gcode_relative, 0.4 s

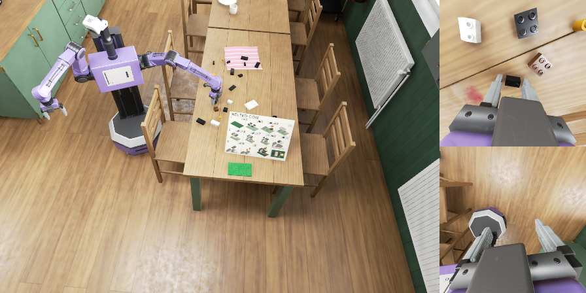R 399 -431 958, 0 0 -100, 0 -100 0, 94. L 452 641 775, 0 0 -100, 52 -86 0, 43. Base. Camera 1845 95 2431, -50 22 -84, 35 94 4

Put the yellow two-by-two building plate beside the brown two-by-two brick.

T2 G91 G1 X-45.1 Y14.1 Z27.4 A0.0 B-0.1 C12.7 S51.3
